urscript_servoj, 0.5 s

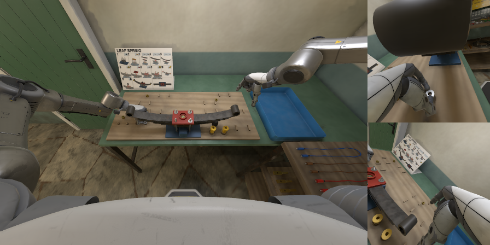R joints 100 86 -111 113 -100 32 -145, 570 -295 277, 0 0 -100, 94 34 0, 69, tips 9 -7 133, 16 109 135, 7 47 81, -11 43 71. L joints 69 56 -120 74 1 38 86, 588 253 32, -31 -19 -93, -48 88 -2, 6, tips 17 -35 122, 18 -68 124, 7 -47 73, -11 -44 64. Torso joints 803. Base. Head 0 55. Camera 128 0 690, 57 0 -82, 0 -100 0
servoj([1.7434, 1.4961, -1.9436, 1.9655, -1.7479, 0.5608, -2.5368]) # right
rq_move(86) # right
set_thumb([0.009, -0.007, 0.133]) # right
set_index([0.016, 0.109, 0.135]) # right
set_middle([0.007, 0.047, 0.081]) # right
set_ring([-0.011, 0.043, 0.071]) # right
servoj([1.2006, 0.9842, -2.0911, 1.2904, 0.0234, 0.6637, 1.4971]) # left
rq_move(240) # left
set_thumb([0.017, -0.035, 0.122]) # left
set_index([0.018, -0.068, 0.124]) # left
set_middle([0.007, -0.047, 0.073]) # left
set_ring([-0.011, -0.044, 0.064]) # left
set_torso([0.803])
set_base([0.000, 0.000, 0.0000])
set_head([-0.0015, 0.9589])

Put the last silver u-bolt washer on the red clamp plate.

rq_move(85) # right
servoj([1.2259, 1.0059, -2.0973, 1.3203, 0.0118, 0.6630, 1.5164]) # left
rq_move(255) # left
set_thumb([0.017, -0.039, 0.121]) # left
set_index([0.019, -0.063, 0.122]) # left
set_ring([-0.011, -0.045, 0.064]) # left
